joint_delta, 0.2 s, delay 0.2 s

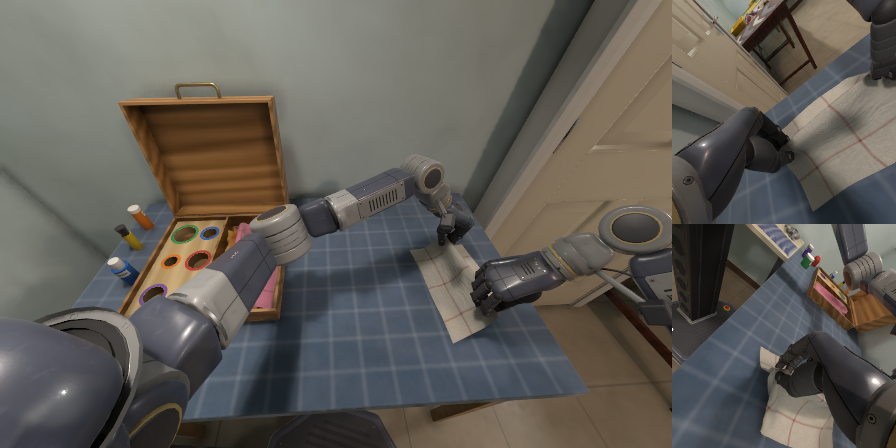R joints 64 69 -71 96 106 -101 -71, 389 -229 76, 0 0 -100, -28 96 0, 0, tips 16 43 123, 22 56 125, 4 55 124, -13 51 122, -28 53 109. L joints -8 75 -63 48 76 -63 -25, 572 -163 51, 1 -1 -100, -31 95 -2, 0, tips 15 -37 125, 21 -51 126, 4 -49 127, -13 -47 122, -28 -90 109. Torso joints 470. Base. Head 14 46. Camera 112 18 532, 67 17 -72, 25 -97 0

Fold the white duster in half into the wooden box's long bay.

R490564527502567493538500t501508497i499492497m500499499r500500500l500500500 L500563518504519437530500t501482494i499509496m501507497r500499500l500500500 B500500500
